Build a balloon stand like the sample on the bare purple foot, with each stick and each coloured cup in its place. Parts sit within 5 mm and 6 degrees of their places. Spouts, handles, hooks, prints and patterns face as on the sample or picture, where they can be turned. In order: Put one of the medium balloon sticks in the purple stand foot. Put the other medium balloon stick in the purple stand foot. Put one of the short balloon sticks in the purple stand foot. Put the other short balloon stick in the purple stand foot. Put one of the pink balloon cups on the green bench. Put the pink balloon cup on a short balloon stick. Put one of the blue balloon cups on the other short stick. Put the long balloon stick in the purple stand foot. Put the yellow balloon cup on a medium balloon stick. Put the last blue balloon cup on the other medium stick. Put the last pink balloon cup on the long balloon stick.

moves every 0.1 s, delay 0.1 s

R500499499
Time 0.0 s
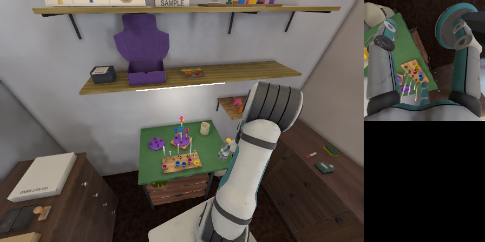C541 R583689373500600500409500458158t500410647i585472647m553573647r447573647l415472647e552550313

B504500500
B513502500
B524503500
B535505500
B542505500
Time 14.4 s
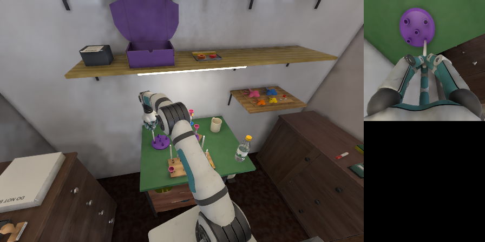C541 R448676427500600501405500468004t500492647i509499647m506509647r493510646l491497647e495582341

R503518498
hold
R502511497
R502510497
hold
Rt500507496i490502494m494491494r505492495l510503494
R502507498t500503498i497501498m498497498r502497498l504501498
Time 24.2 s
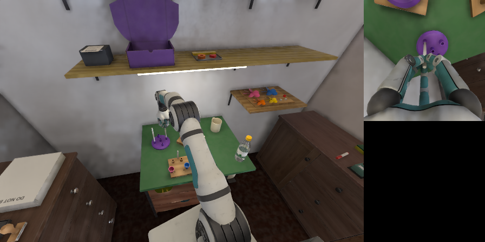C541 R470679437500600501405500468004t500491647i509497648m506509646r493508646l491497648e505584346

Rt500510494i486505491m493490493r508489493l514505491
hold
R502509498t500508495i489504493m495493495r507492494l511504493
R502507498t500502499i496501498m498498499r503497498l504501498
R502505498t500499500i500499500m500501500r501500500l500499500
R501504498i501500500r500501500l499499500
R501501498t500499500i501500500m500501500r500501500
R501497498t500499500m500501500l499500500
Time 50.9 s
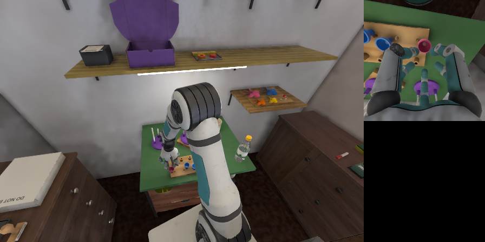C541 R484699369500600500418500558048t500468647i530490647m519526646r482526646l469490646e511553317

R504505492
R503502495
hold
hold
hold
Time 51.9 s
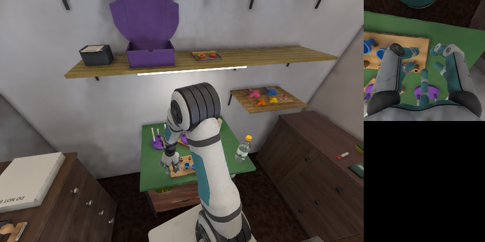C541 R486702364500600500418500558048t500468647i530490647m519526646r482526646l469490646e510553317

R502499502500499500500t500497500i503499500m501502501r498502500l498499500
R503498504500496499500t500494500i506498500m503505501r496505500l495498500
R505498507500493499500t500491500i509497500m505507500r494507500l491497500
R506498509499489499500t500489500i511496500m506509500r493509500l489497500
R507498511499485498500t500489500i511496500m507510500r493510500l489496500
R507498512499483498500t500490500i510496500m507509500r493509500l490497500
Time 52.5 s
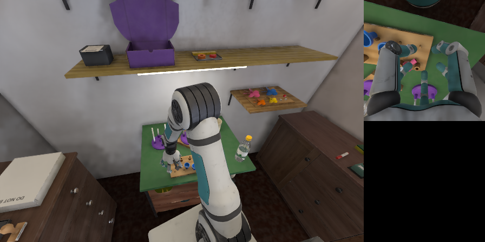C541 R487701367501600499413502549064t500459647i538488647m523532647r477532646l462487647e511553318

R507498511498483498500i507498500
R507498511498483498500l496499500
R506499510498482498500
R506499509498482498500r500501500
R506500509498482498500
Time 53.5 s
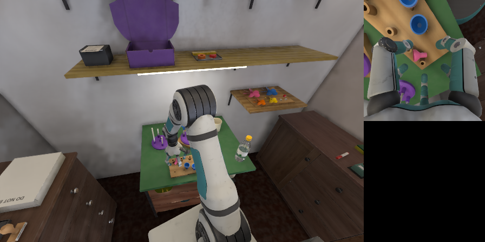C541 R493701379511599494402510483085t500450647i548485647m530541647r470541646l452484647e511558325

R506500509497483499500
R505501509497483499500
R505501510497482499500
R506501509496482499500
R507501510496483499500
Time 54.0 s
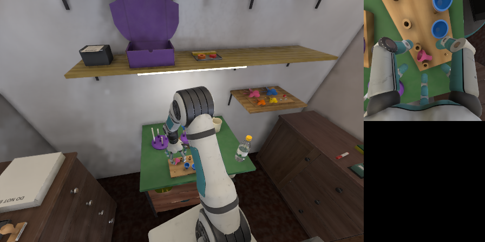C541 R496702384515599492414510450085t500450647i548485647m530541647r470541646l452484647e510561329

R507501510496483499500
R506501510496485499500
R505501510497487499500
R506501509497489500500
R505501508498491500500
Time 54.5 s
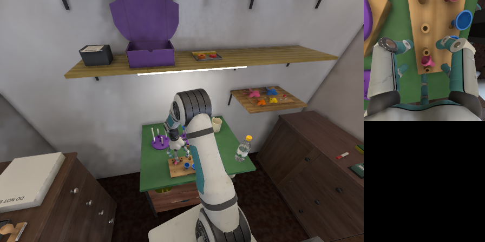C541 R499703390520597490433506426085t500450647i548485647m530541647r470541646l452484647e510565333

R504501505499494500500
R503500503499497500500
hold
hold
hold
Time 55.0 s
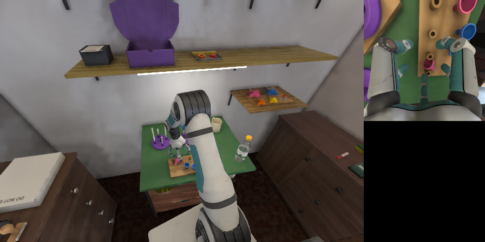C541 R500703392521597489441504420085t500450647i548485647m530541647r470541646l452484647e511567335

R501503500
R501506500
R502508501499500500500
R502509501498500500500
R502511500497500500500
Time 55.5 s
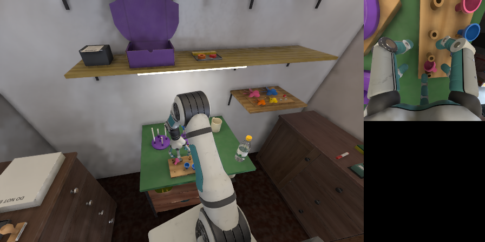C541 R501706393521597488440503420085t500450647i548485647m530541647r470541646l452484647e510568336

R501511500
R501510500499500500500
R501509500
R501508499
R501506499
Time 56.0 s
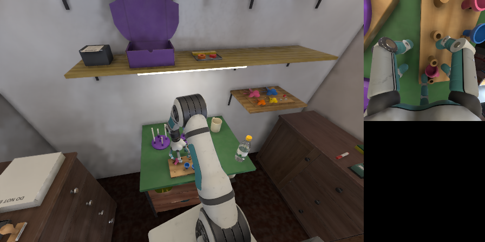C541 R501712393521597485440501420085t500450647i548485647m530541647r470541646l452484647e509573340

hold
Ri501499500
hold
Ri502499500
Rt500502500i499500500m499499500r501499500l502501500
Rt500506500i495501500m497496500r503496500l505502500
Ri492502500m495493500r505493500l508503500
Rt500506499i496501500m494492500r506491500l505501500
Rt500506499i496501500m497496500r503496500l505501500
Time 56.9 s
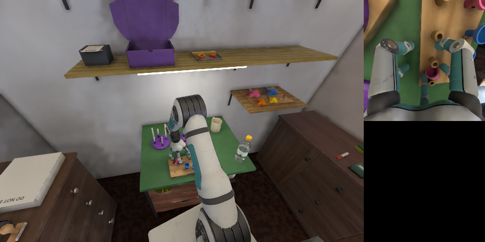C541 R501713393521597485440501420078t500454647i544486646m528538647r473538646l456486647e509574341

Rt500505500i496501500m497496500r502496500l504501500
Rt500503499i496501499m497497499r502498499l505502499
Rt500504499i492503498m494493498r505494498l508503498
Rt500506498i490503497m492491496r507491497l510503497
R500494500r507492497
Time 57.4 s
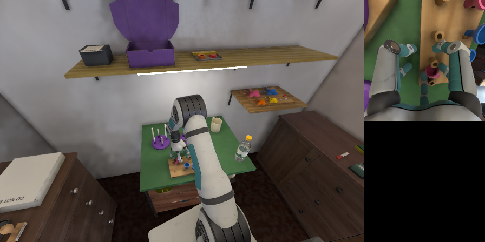C541 R501713393521597485440501420064t500461646i538488646m525533647r475532646l463488646e509574341

R500487500t500507499i492503498m492491497r508492497l508503498
R501477499502500500500t500496502i506498503m500504502r501505502l493498503
R500470498504499500500m500506502r500507502
R495469497508497499500m500508502r500508502
R489473494513495498500m499505501r502506501
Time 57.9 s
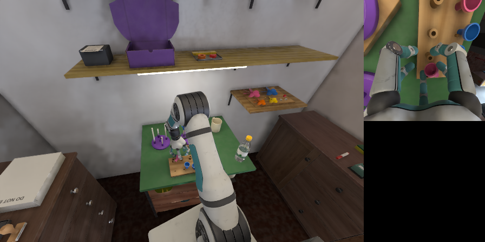C541 R501705393521597488441503419060t500463646i534489646m524530647r475530647l466489646e510568336

R483480492516494497500
R479487492517493497500m498501500r503502500
R478493492517493497500
R479497492517494497500m497500499r503499499
R480500491517494497500m497499499r503498499
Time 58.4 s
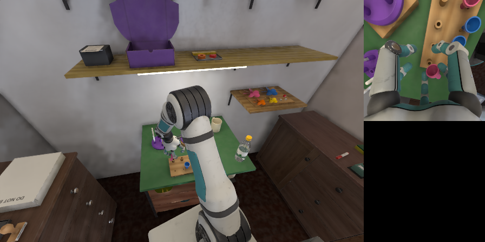C541 R491695391526595519451530418067t500461647i537488647m525535648r476536648l463488647e506557322

R481502492517494496500r503497499
R481502493517494496500m497498499r503497499
R481502493517494495500
R482503492517494495500m496498499r504497499
R481503493518494495500m496498500
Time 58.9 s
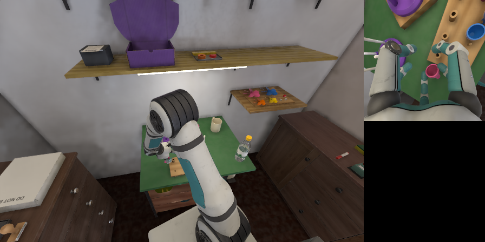C541 R480696387529581551464559427065t500461647i537488647m524534647r476534647l463488647e496558316

R481503493518495495500m496497500r504497499
R480503493517495495500
R479503493517495494500m496498499
R479503492517495494500
R479504492516496494500
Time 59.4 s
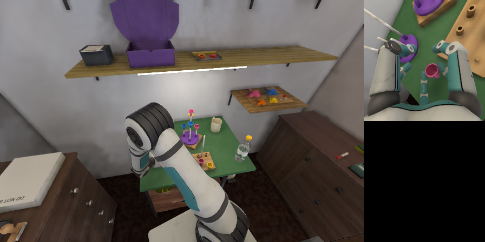C541 R469697384530557577478582448063t500461647i537488647m524532647r476532647l463488647e480567313

R479504493515497494500m496499499r505499499
R480504493513497495500
R482504493510498496500r505499498
R487504495507499497500m496500499r506499498
R491505497505499498500
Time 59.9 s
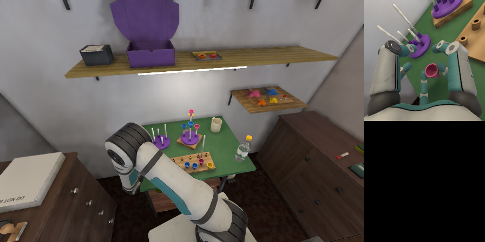C541 R457699381529532590490595470063t500461647i537488647m524531647r476531647l463488647e466582310

R496506498
R500506499
Rm495500499
hold
hold
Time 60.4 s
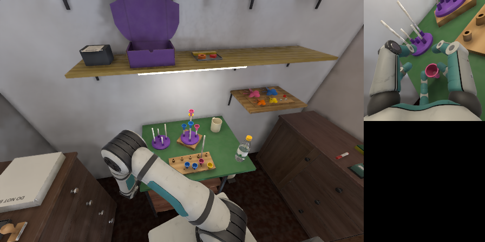C541 R454702380529527592492596474063t500461647i537488647m524532647r476531646l463488647e462587309

R501501500500500499500r506500500
R500502500m494500499
R499502499500500498500
R499501499500500497500
R500501499500500497500
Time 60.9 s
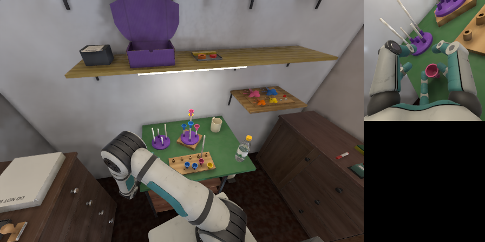C541 R454703380530527592495596474064t500461647i537488647m524532646r476532647l463488647e461588309

R500501500500500498500
R500501500501500498500
R500501499501500497500m494499499
R499503499
R500503500r506499498
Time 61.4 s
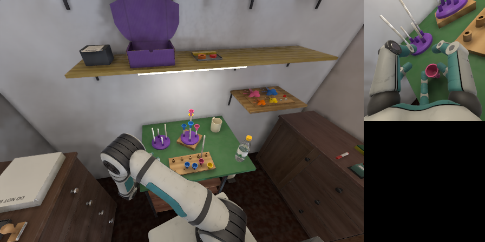C541 R453704380531524592500597475064t500461647i537488647m524532646r476532647l463488647e460591309

R501502500
Rr506499498
Rr506500499
hold
Rt500498500i502500500m494502500r505502500l499499500
Rt500495500i505499500m496506500r503506500l495498500
R501498500t500492500i508497500m499510500r500510500l492497500
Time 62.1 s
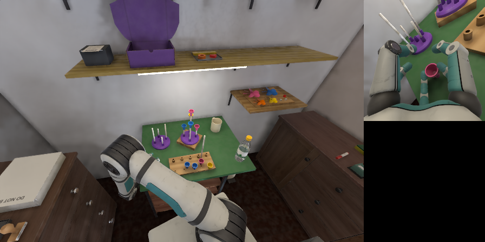C541 R453705380531524592500597475062t500460647i537488647m524531646r477531646l462488647e460592310

Rt500490500i510496500m502514500r497514500l490497500
R501497500t500489500i511496500m505515499r493516499l489497499
Rt500491500i509497500m507511499r492511500
R502496500t500495500m507503500r493503500l494498500
R502496500m505498501r496498501l497499500
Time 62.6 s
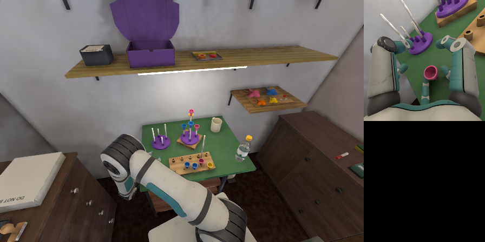C541 R453704380531524592500597475093t500447647i550484647m528547646r471547646l450484647e460592310

R501496500
R501497500m501498500
R501497500r500499500
R501497501
R501496501
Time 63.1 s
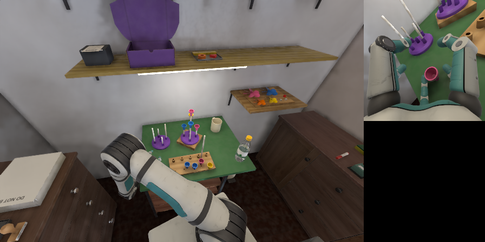C541 R453703380531524592500597475095t500445647i552483647m533545647r467545647l447483647e460590310

R501494499
R501491498
R500486497
R500482497
R500481497
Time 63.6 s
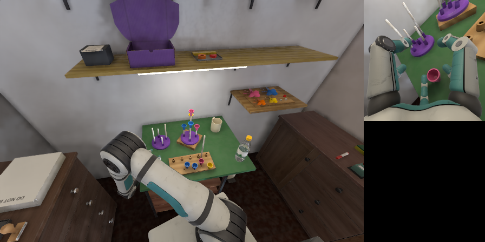C541 R453699380531524592500597475095t500445647i552483647m533545646r467545647l447483647e462587309

R500483497
R501487497
R501492498500500500500
R501496499
hold
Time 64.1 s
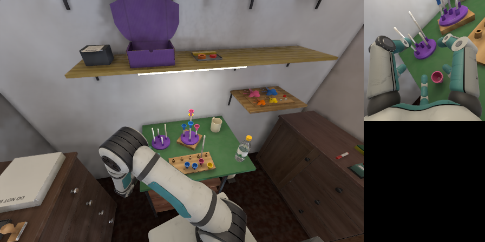C541 R452692379531524592500597474095t500445647i552483647m533545646r467545647l447483647e465581306

hold
hold
R501500500498500500500t500504500i497501500m498497500r502497500l503501500
R501501500496500501500t500507500i493502500m496494500r504494500l507502500
R501502500493500503500t500510500i490503500m494492500r506492500l510503500
R502503500489500504500t500511500i489504500m493491500r507491500l511504500
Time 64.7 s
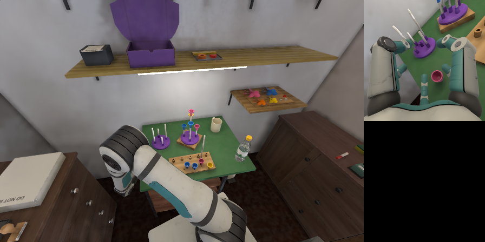C541 R452692379531529591499595470086t500450647i549484647m530542646r470542647l451484647e465580306

R502504500486500504500t500511500i489504500m493490500r507490500l511504500
R501504500483500505500t500512500i488504500m493490500r507490500l512504500
R501503501482499506500t500506500i490504500m493491500r506491500l511503500
R501503501482499506500t500506500i495502500m497496500r503496500l505501500
R502503501482500506500t500501500
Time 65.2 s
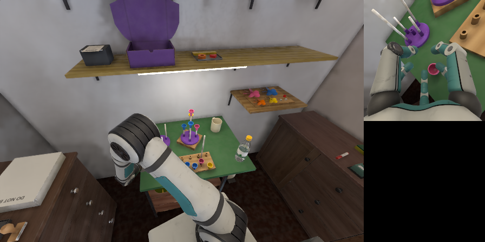C541 R452696379526556578491582444055t500465647i533489647m520529647r479529647l467489647e474570307

R501503501482500506500t500505498i494502498m498496498r503496498l505502498
R501503500482500506500t500502500i498500500m499499500r501498500l502501500
R501503501482500505500t500502499i497501499m499498499r502498499l503501499
R502503501482499505500t500504499i494502498m497495498r504495498l505502498
R502503501482499506500t500499500i501500500m500500501r500500501l499500500
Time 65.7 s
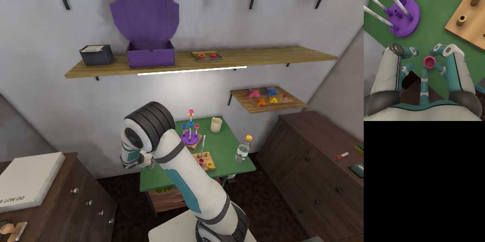C541 R452699379519581555484558420048t500469646i529490646m519526646r481526646l470490646e483563310

R502503501482499506500t500499501r499501501
R501503502482500506500
R501504501482500506500l499499501
R502504501483499506500
R502504501484499506500
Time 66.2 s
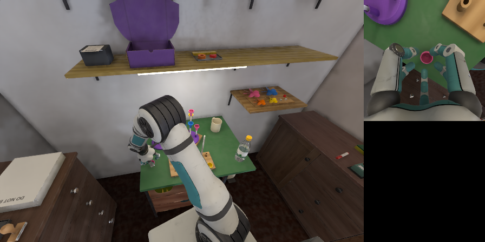C541 R451702379509597525480526405048t500468647i530490646m519526647r481526647l469490646e490562316

R502505500485499505500
R501505500488499504500
R501504500491500503500
R501502499494500503500
R501501499496500502500
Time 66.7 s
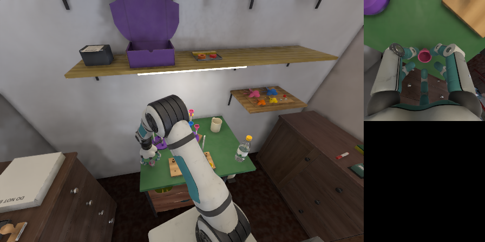C541 R451705379501600502480503402048t500468647i530490646m519526647r481526647l470490647e493566323

hold
hold
hold
R501503500
R501507500
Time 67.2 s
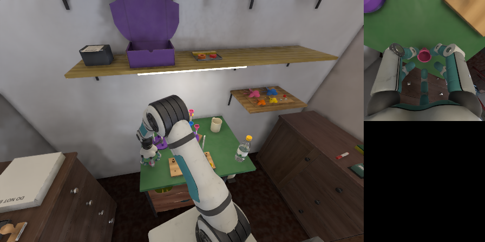C541 R451705379500600500480500402048t500468647i530490646m519526647r481526647l470490647e493566325

R502511499
R502512499
R501510499
R501506500
hold
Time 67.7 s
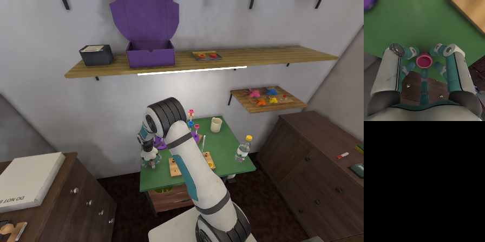C541 R451711378500600500480500402048t500468647i530490646m519526647r481526647l470490647e491570327

hold
hold
Rt500504500i497501500m498497500r502497500l503501500
Rt500505500i496501500m497495500r503496500l505502500
Rt500505500m497495500r503496500
Rt500505500i496501500m496495500r503496500l505502500
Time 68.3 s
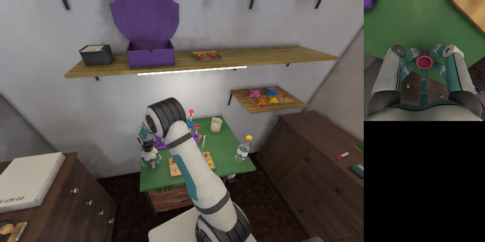C541 R451711379500600500480500402041t500472647i528491646m517523647r483523647l473491647e491570327

Rt500504500i496501500m497496500r503496500l505502500
Ri496501500
Rt500502499i498501499m497497498r502497499l503501499
Rt500507497i492503496m493491495r506492495l509503495
R501497499t500511495i486504493m490487492r509487492l514505492
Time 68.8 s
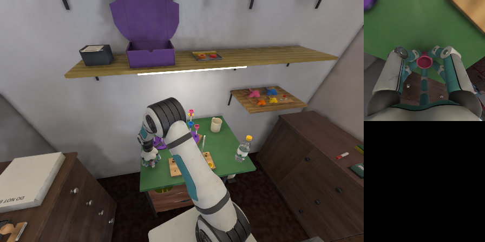C541 R451711379500600500480500402033t500476647i524492646m514519647r485520647l477492647e491570327

R501492499t500510495i488504494m492489493r508489493l513504493
R501483500i488504494m491488493
R501474500
R503468505t500510495i488504494m491488492r509489493l513503493
R505464513i487505493m490487491r509488492l515504492
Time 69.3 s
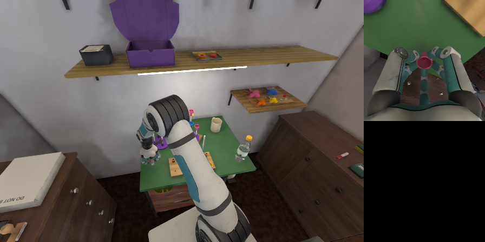C541 R451703379500600500480500402030t500477646i523492645m514518646r486518646l478493646e493566325

R507462522t500511494i486505493m490486491r510488492
R508461529
R510461535
R510463539
R509467541
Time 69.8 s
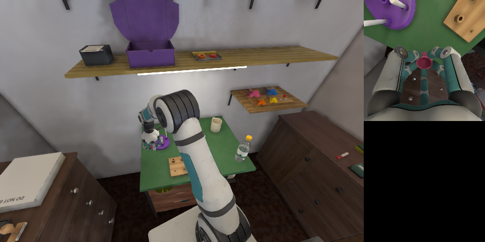C541 R455682394500600500480500402029t500477646i523493645m514518646r486518645l478493645e500561323

R509471543
R508476546
R505480549
R502486548
R497493546
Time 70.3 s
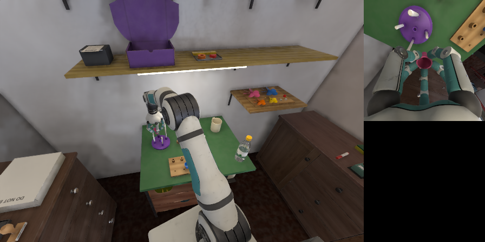C541 R458669419500600499480499402029t500477646i523493645m514518646r486518645l478493645e502569333

R493501542
R490510535
R491517526
R494521516m489487492l515503493
R497520508
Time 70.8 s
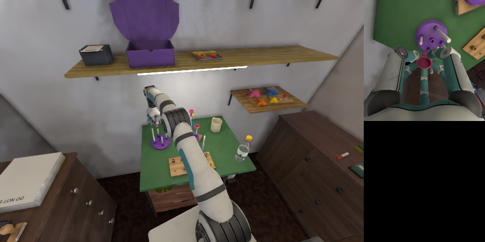C541 R454674438500600499480499402029t500477646i523493645m514518646r486518645l478493645e497592347

R499515503
R500509500
R501505499
R502503499
hold
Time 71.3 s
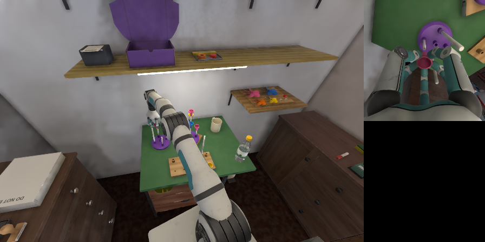C541 R453681440500600500480500402029t500477646i522493645m513518646r486518645l478493645e496599349

hold
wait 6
R503500500
R504501502i486504493m489486491r511489493l515503492
R504501502
R504502502
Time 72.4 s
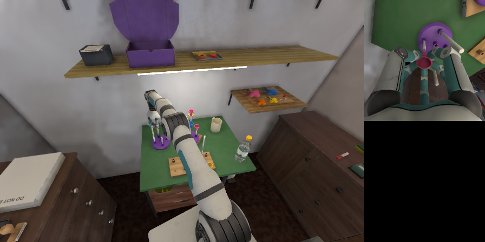C541 R453681441500600500480500402029t500477646i522493645m513518646r486518645l478493645e496600350

R505502502
R504502501
R502502500
R501504499
R501504499
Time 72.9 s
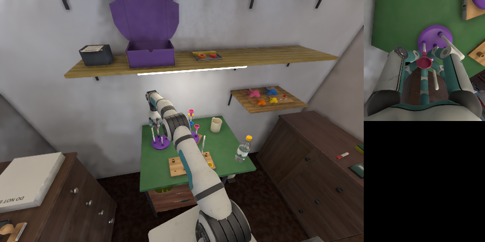C541 R455683442500600500480500402029t500477646i522492645m514518646r487518646l478493645e497602350

R501504499
R501504499
R500504499
R500504499
R500504499
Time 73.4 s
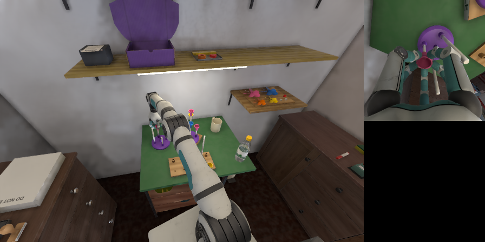C541 R454686442500600500480500402029t500477646i522492645m514518646r487518646l478493645e497603351

R501503499
R501502499
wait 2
Rt500507497i491503496m493491495r506493496l509501496
Rt500501499i498501499m499498499r501499499l502500499
Rt500499500i501500500m500501500r500501500l499500500
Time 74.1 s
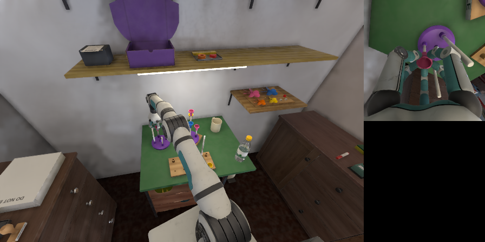C541 R454687442500600500480500402030t500477646i523492645m514518646r487518646l478493645e496604351

Rm500501500r500501500
Rt500499500m500501500
Ri501500500m500501500r500501500l499500500
Rt500496500i503499500m502503500r498503500l496498500
Rt500493500i507498500m505506500r496506500l493497500
Ri507498500m504506500
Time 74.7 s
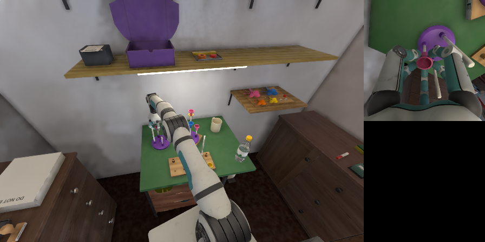C541 R454688442500600500480500402037t500473646i526491646m515521646r485521646l475492646e496604351

Ri504499501m503504500l496499501
R502497499t500499501i501500501
R502493499
R502485498
R502474498
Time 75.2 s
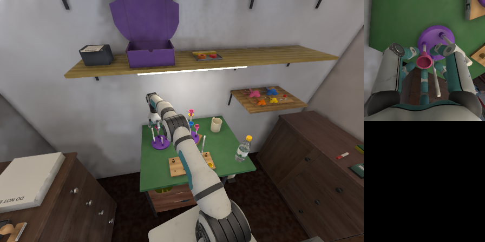C541 R454686442500600500480500402048t500468647i531490647m519526646r481526646l470490647e497604351

R503466495
R506464490500502500500
R511468483500504500500
R517477475500506500500
R521487467500508500500
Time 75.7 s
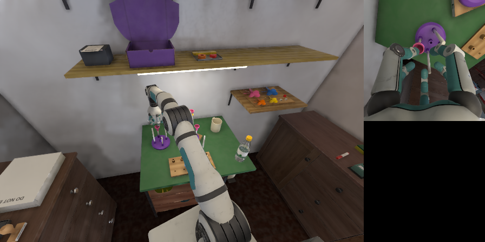C541 R457670436500600500476500403048t500468647i531490647m519526646r481526646l470490647e499589346

R525496461500511500500
R528503459500513500500
R530509458499515500500
R531513459499516500500
R532517461499517500500
